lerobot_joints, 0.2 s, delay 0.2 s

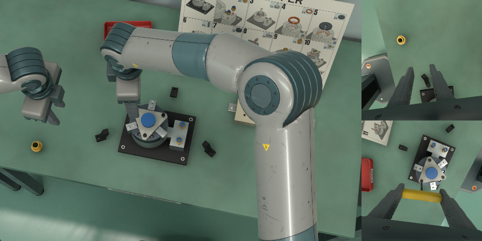R joints 127 -7 -127 90 -44 57 153, 540 115 212, 0 0 -100, -99 -14 0, 79. L joints 107 58 -108 124 96 -83 -30, 494 304 159, 0 0 -100, 100 -8 0, 36. Torso joints 679. Base. Camera 119 -40 1328, 32 3 -95, 13 -99 1
{"right_j1.pos": 127.4, "right_j2.pos": -7.2, "right_j3.pos": -126.8, "right_j4.pos": 90.3, "right_j5.pos": -44.4, "right_j6.pos": 57.1, "right_j7.pos": 152.6, "right_grip.pos": 62, "left_j1.pos": 107.2, "left_j2.pos": 58.5, "left_j3.pos": -107.6, "left_j4.pos": 124.0, "left_j5.pos": 95.6, "left_j6.pos": -82.5, "left_j7.pos": -30.5, "left_grip.pos": 28, "t1.pos": 679.5, "forward.pos": 0.0, "left.pos": 0.0, "turn_left.pos": 0.0}

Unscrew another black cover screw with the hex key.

{"right_j1.pos": 120.6, "right_j2.pos": -3.1, "right_j3.pos": -117.5, "right_j4.pos": 90.5, "right_j5.pos": -56.3, "right_j6.pos": 64.8, "right_j7.pos": 106.0, "right_grip.pos": 54, "left_j1.pos": 107.2, "left_j2.pos": 58.5, "left_j3.pos": -107.5, "left_j4.pos": 124.0, "left_j5.pos": 95.6, "left_j6.pos": -82.5, "left_j7.pos": -30.5, "left_grip.pos": 28, "t1.pos": 679.3, "forward.pos": -0.1, "left.pos": 0.0, "turn_left.pos": 0.0}
